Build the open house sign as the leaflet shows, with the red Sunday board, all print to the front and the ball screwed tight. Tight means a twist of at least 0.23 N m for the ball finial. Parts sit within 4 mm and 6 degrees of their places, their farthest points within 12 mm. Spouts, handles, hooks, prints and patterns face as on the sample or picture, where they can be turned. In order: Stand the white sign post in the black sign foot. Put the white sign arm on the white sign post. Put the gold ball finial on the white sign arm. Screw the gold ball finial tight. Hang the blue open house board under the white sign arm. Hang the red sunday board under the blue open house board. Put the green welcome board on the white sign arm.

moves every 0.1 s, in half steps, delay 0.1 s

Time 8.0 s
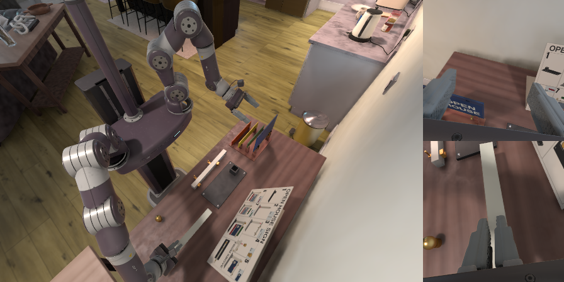C554 R460734281534575557575515436000e423637287 L544666407579550463453510412094e477572425

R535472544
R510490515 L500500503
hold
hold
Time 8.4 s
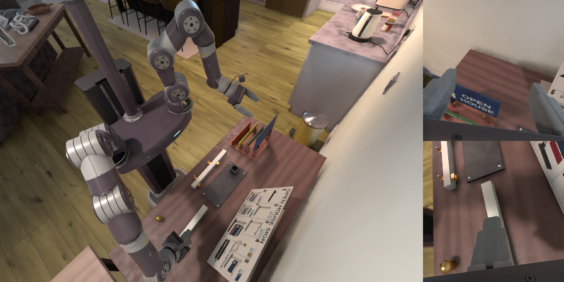C554 R469728290530574561573523436000e429631291 L547666414581550470461509409094e478572427

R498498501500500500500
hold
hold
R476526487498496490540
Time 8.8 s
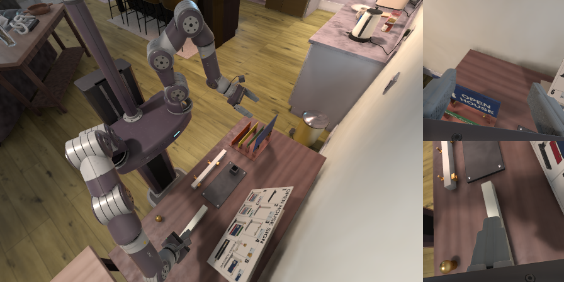C554 R469728290530574561573523436000e429631291 L547666414581550470461510409094e478572427

R454554473498494480540
R444564473498494477540
R443562479494494477523
R446558486492496479500
